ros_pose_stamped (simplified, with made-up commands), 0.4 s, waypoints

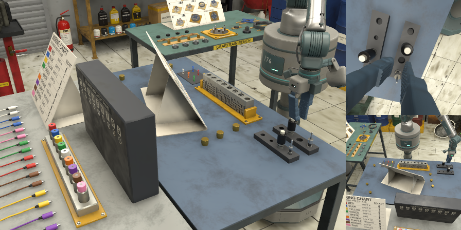R 475 491 111, -1 -2 -100, -100 0 2, 20. Base. Camera 1344 1219 726, -40 -77 -50, -88 48 -2
pose: {position: {x: 0.4749, y: 0.4907, z: 0.1107}, orientation: {x: 0.708, y: -0.706, z: 0.001, w: 0.011}}
gripper: {position: 0.0200}
base: {forward: 0.0000, left: 0.0000, turn_left: 0.000}

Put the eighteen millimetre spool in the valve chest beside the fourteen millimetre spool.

pose: {position: {x: 0.4700, y: 0.5524, z: 0.1006}, orientation: {x: 0.708, y: -0.706, z: -0.001, w: 0.003}}
base: {forward: 0.0000, left: 0.0002, turn_left: 0.000}
